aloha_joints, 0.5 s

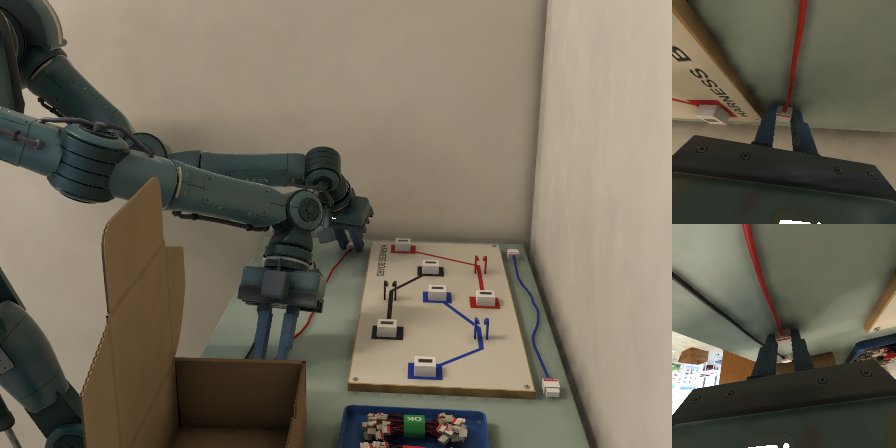R joints 70 -2 -97 33 -119 96 -41, 553 -158 796, -10 -56 -82, 99 -15 -1, 20. L joints 46 -10 17 47 129 76 -113, 622 320 797, 19 54 -82, -94 35 1, 21. Torso joints 409. Base. Camera 750 -1203 1335, -10 95 -31, 99 10 0
[0.798, -0.166, 0.302, 0.826, 2.253, 1.332, -1.965, 0.19, 1.215, -0.038, -1.694, 0.580, -2.080, 1.678, -0.710, 0.18, 0.409, 0.000, 0.000, 0.000]

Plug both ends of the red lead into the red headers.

[0.799, -0.173, 0.302, 0.846, 2.251, 1.347, -1.978, 0.00, 1.223, -0.028, -1.692, 0.601, -2.077, 1.689, -0.703, 0.00, 0.409, 0.000, 0.000, 0.000]
